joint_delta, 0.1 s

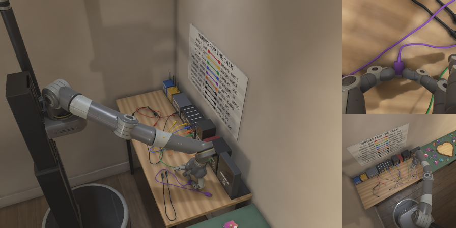R joints 51 98 63 34 143 -96 83, 621 -382 12, -17 15 -97, -26 95 19, 12, tips 0 -19 158, 30 107 171, 0 16 161, -30 102 174. Torso joints 924. Base. Camera 155 -1349 1382, 26 72 -64, 94 -35 -1

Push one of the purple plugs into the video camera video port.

R502500499503498504500507t500495501i500500501m500503499r500499500 B500500500
